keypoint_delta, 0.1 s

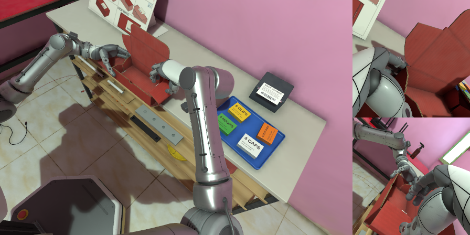R -5 507 450, -23 92 32, -72 -38 58, 40, tips 14 24 134, 26 81 135, 7 80 135, -11 44 71. L -163 571 597, 72 27 -64, -66 -5 -75, 102, tips 9 7 133, 25 -112 134, 6 -111 134, -11 -111 131. Base. Camera 1372, 7 84 53, 100 -9 0

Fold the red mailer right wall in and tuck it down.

R536525472458488535461457528t499497500i500500500m500500500r500500501 L501500501510501511489500487t499482503i500514503m500507501r500506501 B500500500
